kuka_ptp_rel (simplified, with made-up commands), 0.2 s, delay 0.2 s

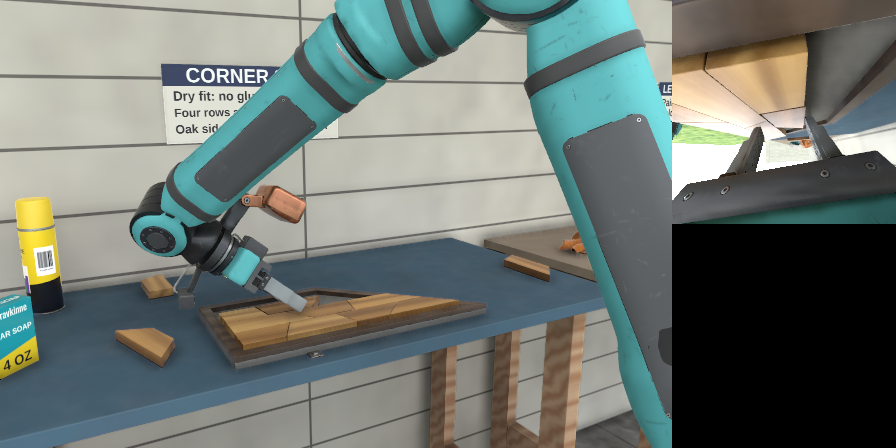R joints -55 17 108 -36 93 134, 502 406 39, 19 -75 -63, 94 33 -11, 58. Camera -312 429 325, 97 -12 -20, -12 -99 -1

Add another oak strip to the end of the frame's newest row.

PTP_REL {A1 -0.04, A2 -0.25, A3 -0.30, A4 0.01, A5 0.46, A6 -0.30}
